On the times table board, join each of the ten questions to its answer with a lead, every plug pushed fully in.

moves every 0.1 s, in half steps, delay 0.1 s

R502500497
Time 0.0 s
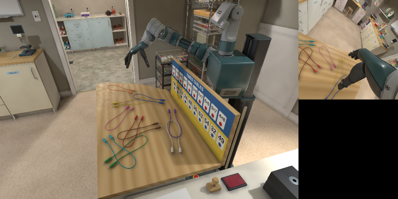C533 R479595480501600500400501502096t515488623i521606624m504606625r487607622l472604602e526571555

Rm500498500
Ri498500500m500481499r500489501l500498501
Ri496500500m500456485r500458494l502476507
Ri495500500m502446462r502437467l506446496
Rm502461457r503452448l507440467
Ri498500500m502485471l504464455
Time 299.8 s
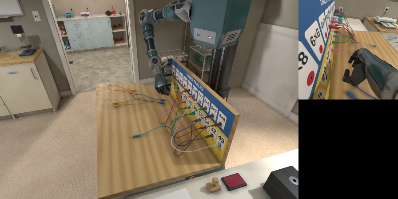C533 R525649491546589493484500401012t517528606i518566608m506544574r490540566l479539560e497547571

R479538547500512497500
R478542551498514499500
R480546550498514499500
R481550548500512497500
R485544539500508497500
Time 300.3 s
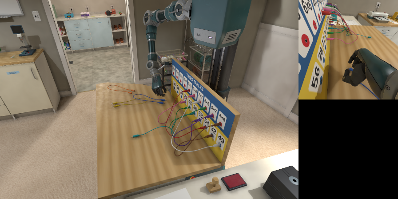C533 R520659503547587487474500403012t517528606i518566608m506544574r490540566l479539560e504549575

R492534527501506498500e530528507
R497520510
R500508503
hold
R501498498500500500500
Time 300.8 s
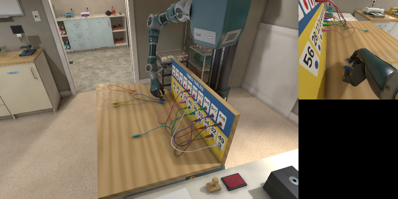C533 R517667509548587485470500405012t517528606i518566608m506544574r490540566l479539560e509555576

hold
R501500498
R500508497
R498516493498502499500
R498522493
R500526497500502500500
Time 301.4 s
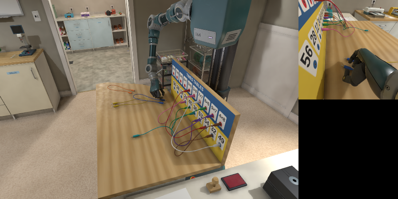C533 R517668509548586485469500405012t517528606i518566608m506544574r490540566l479539560e509556576

R501524498
R502520497
R501516498
R501512498t500501500i500499500
Rt500505500i500496501
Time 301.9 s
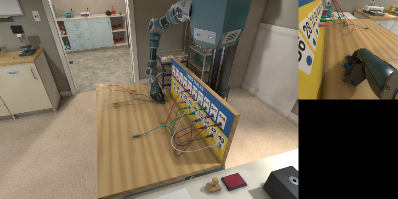C533 R517673508548586484469499405011t517528606i518565607m506544574r490540566l479539560e511562574

hold
Ri501495500
R500502500t500502500i501495500
R500504500t499502500i500495500
R501504498t499502500i500495500
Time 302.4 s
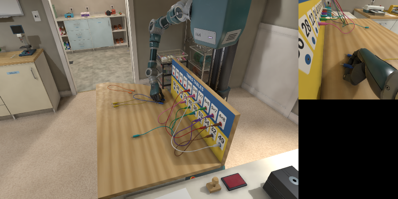C533 R517674508548586484469500405004t518533606i519559608m506544574r490540566l479539560e511562574

Rt499500500i500499500
Rt500504498i501496498m500500499r500500499l500501499
R502506501t500508497i501492496m500500497r500500497l501500497
Rt500509496i501491495l501500497
Rt500509496i502491496m500500497r500500497l501500497
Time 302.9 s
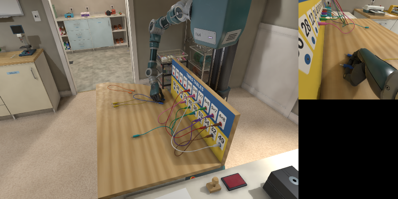C533 R517675508548586484469500405001t518534606i519556607m506544573r490540564l479539558e511563574

Rm500500497r500500497l501500497
Rm500500497
R501504498m500500497r500500497l500500498
hold
Rm500500497r499501497l500501498
hold
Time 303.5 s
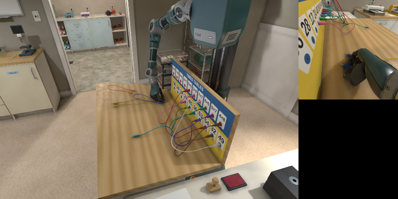C533 R517675508548586484469500405000t519535606i520556607m506544566r490540558l479539553e511563574

Rm500500497
Rm500501498r500501499l500501499
R501496498
R501484498
R500466497t500508496r500501499l500501499e500474513
R498450499t500505497i500494497m500500499e499460517
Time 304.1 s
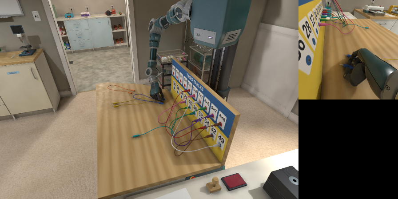C533 R517673508548586484469500405001t518534606i520556608m506545563r490541557l478541551e511562574

R494430501500498497500t500504498i500496498r500502499
R486412502498496496500m500501500
R470392500496492492500i500495498m500500501r499500500
R456378499497490488500t500505497i500494497
R444370500496486485500t500506497i501493496
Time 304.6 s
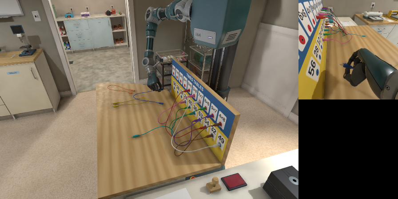C533 R512651509551584485472500404001t518534606i519556608m506545563r490543556l478542551e506544578

R442368501496486482500t500507497i501492496r500501500
R444368500495486481500t501508496i502491495m500500499
R448366498496486482500t501509495e497424490
R455364496496484482500e516442502
R465360493497484480500e526456509
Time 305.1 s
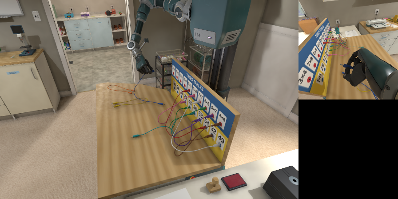C533 R498616508565576490484500401001t518534606i519555608m506545562r490543556l478542551e498518574

R479358491497484480500e527462511
R490358490499486482500e530466510
R504358485499486482500e530470510
R512358481499486482500e528478509
R516360482501486483500e528494513
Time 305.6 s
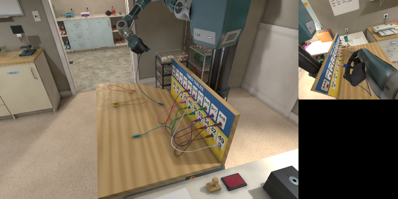C533 R495579506576564498497500400001t518534606i519555608m506545562r490543556l478542551e506507576

R516366485501486483500e522506514
R512386491499488484500e511508508
R505412494500490487500e499518504
R497430490500492490500e488538503
R489440484500492490500e476554502
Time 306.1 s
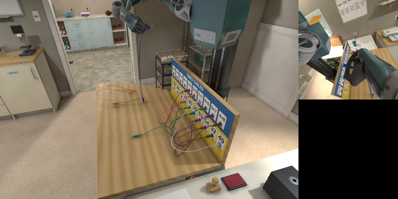C533 R497550503583555506507500400001t518534606i519555608m506545562r490543556l478542551e511506578

R479450471500492493500e456576492
R467458455501494496500
R458466443500494497500e415648453
R453470436e410648424
R452474431501496498500e413612406
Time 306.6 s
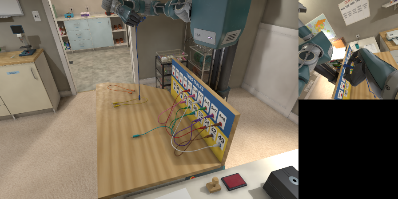C533 R489538494585551511513500401001t518534606i519555608m506545562r490543556l478542551e497531574

R453480429501496498500e424570405
R455484431500494500500e433538406
R454492432500494500500e442526408
R454502432500496500500e451518412
R454510432500496500500
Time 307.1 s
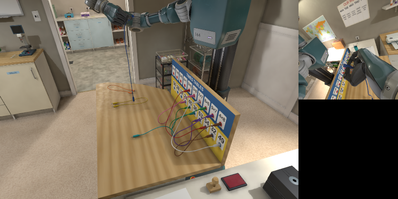C533 R476535476585550515517500401001t518534606i519555608m506545562r490543556l478542551e478549548

R452516434500496500500
R452524434499496502500
R458534436500496503500
R470546440499496504500
R508566466498498509500
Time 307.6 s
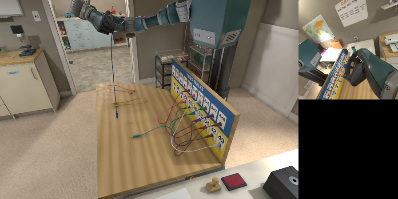C533 R463541459585550518521500402001t518534606i519555608m506545562r490543556l478542551e469552527

R556588500496498515500
R587602528495500519500e545544589
R598602537494500518500e552534600
R596606535495500516500
R590610531495500516500
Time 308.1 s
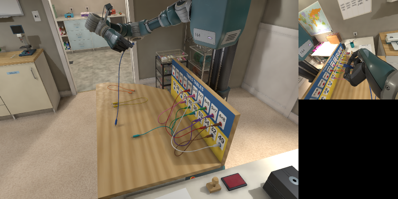C533 R478565462577561517522500402001t518534606i519555608m506545562r490543556l478542551e476561537

R582614527496502515500
R579616528496502515500e560512570
R575620527496502515500
R572622524496500515500
R566624522498500513500
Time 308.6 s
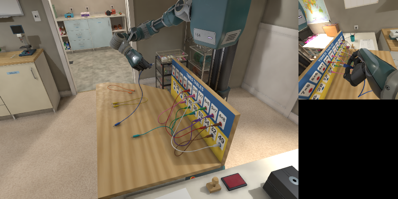C533 R498596469568572515522500402001t518534606i519555608m506545562r490543556l478542551e491565556

R564626521498500513500
R561628522498500513500
R560628520496500512500
R561628519496502512500
R563626520498502513500
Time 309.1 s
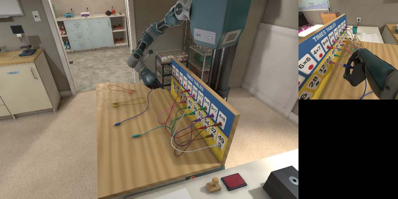C533 R513630475560579513522499403001t518534606i519555608m506545562r490543556l478542551e502570564

R565608520499500512500
R570584520498500509500
R567556518
R559534515
R544518511i501492496
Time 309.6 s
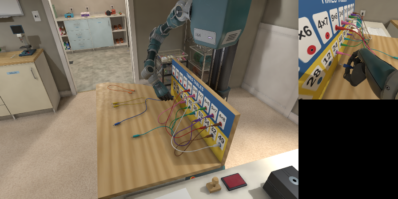C533 R530653480555583512522500402001t518534606i519555608m506545562r490543556l478542551e512576566

R531508506t500506497i500494498
R516502502t500504498i500496499
Ri500496498m500500501
R503500500l500500501
hold
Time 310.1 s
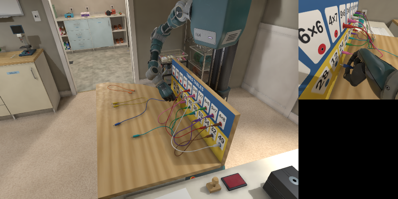C533 R535655482555583512522500402001t518534606i518556609m506545563r490543556l478542551e514576567

hold
hold
hold
hold
hold
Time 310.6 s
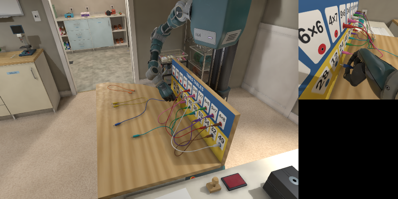C533 R535655482555583512522500402001t518534606i518556608m506545563r490543556l478542551e514576567

hold
hold
hold
hold
hold
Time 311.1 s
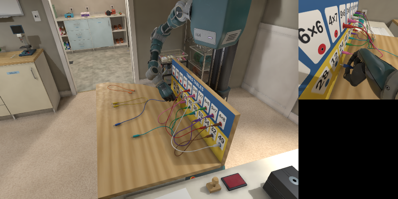C533 R535655482555583512522500402001t518534606i518556608m506545563r490543556l478542551e514576567

hold
hold
hold
hold
hold
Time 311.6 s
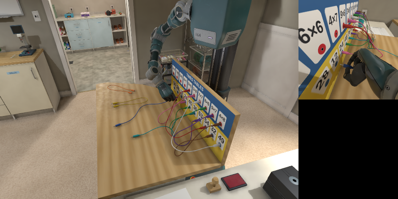C533 R535655482555583512522500402001t518534606i518556608m506545563r490543556l478542551e514576567

hold
hold
R510504503500504500500
R518506506500508500500
R519504505
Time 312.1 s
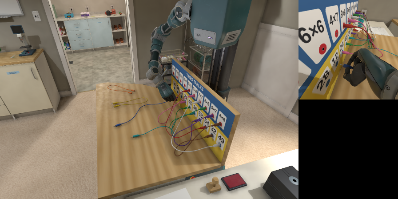C533 R536655482555583511520500402001t518534606i518556608m506545563r490543556l478542551e515576568

R513500502
R510498500
R512498501
R513498500
R512496501
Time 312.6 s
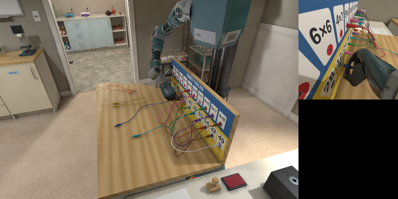C533 R539655483555583510518500402001t518534606i518556608m506545563r490543556l478542551e516575569

Ri501494497r500499500
Rt500505498i501493496
Rt501506498l501500500
Rt501507497i502492496r500501500
R507500500500502500500t502510495i502489494
